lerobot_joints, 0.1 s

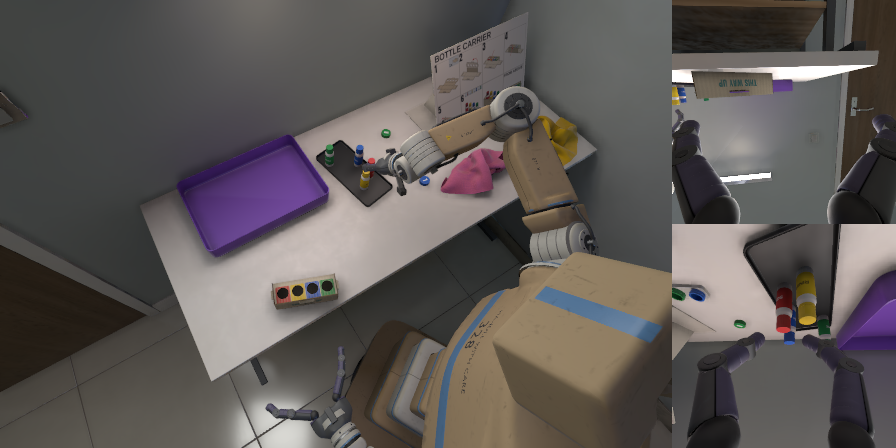R joints 119 45 -118 110 -83 -26 102, 490 -435 126, 49 -41 -77, 64 77 0, 44, tips 0 -31 146, 0 30 147. L joints 23 50 -88 140 60 -35 -80, 385 160 75, 88 -40 -26, 41 91 0, 126, tips 0 101 127, 0 -100 130. Torso joints 420. Base. Camera 308 185 963, 20 -41 -89, -87 -49 2
{"right_j1.pos": 118.6, "right_j2.pos": 45.4, "right_j3.pos": -118.4, "right_j4.pos": 109.8, "right_j5.pos": -83.5, "right_j6.pos": -25.6, "right_j7.pos": 102.5, "right_grip.pos": 35, "right_thumb_x.pos": 0.0, "right_thumb_y.pos": -30.9, "right_thumb_z.pos": 146.4, "right_index_x.pos": 0.0, "right_index_y.pos": 29.5, "right_index_z.pos": 146.8, "left_j1.pos": 23.2, "left_j2.pos": 50.2, "left_j3.pos": -88.3, "left_j4.pos": 140.4, "left_j5.pos": 60.2, "left_j6.pos": -34.7, "left_j7.pos": -79.5, "left_grip.pos": 100, "left_thumb_x.pos": 0.0, "left_thumb_y.pos": 100.8, "left_thumb_z.pos": 126.6, "left_index_x.pos": 0.0, "left_index_y.pos": -100.4, "left_index_z.pos": 129.9, "t1.pos": 419.9, "forward.pos": 0.0, "left.pos": 0.0, "turn_left.pos": 0.0}

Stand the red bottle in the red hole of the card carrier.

{"right_j1.pos": 118.1, "right_j2.pos": 45.4, "right_j3.pos": -120.7, "right_j4.pos": 108.0, "right_j5.pos": -80.2, "right_j6.pos": -26.6, "right_j7.pos": 100.5, "right_grip.pos": 29, "right_thumb_x.pos": 0.0, "right_thumb_y.pos": -24.9, "right_thumb_z.pos": 146.4, "right_index_x.pos": 0.0, "right_index_y.pos": 24.5, "right_index_z.pos": 146.8, "left_j1.pos": 23.2, "left_j2.pos": 50.2, "left_j3.pos": -88.3, "left_j4.pos": 140.2, "left_j5.pos": 60.2, "left_j6.pos": -34.6, "left_j7.pos": -79.3, "left_grip.pos": 100, "left_thumb_x.pos": 0.0, "left_thumb_y.pos": 101.4, "left_thumb_z.pos": 126.4, "left_index_x.pos": 0.0, "left_index_y.pos": -102.8, "left_index_z.pos": 128.4, "t1.pos": 420.8, "forward.pos": -0.1, "left.pos": -0.2, "turn_left.pos": 0.0}
